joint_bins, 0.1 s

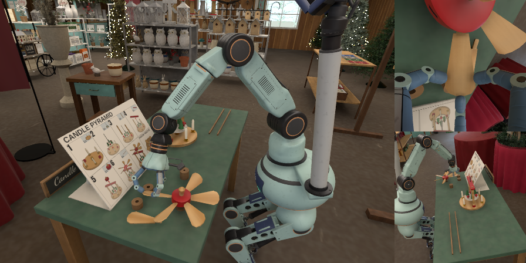R joints -18 25 105 46 29 -86, 479 265 61, 15 47 -87, 40 77 49, 44, tips 0 -31 133, 26 16 133, -25 15 133. Torso joints 139. Base. Camera 292 837 624, 4 -88 -47, -100 -6 2

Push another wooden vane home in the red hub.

130 133 120 123 138 134 53 128 128 128 128 128 128 128 128 128 128 128 128 128
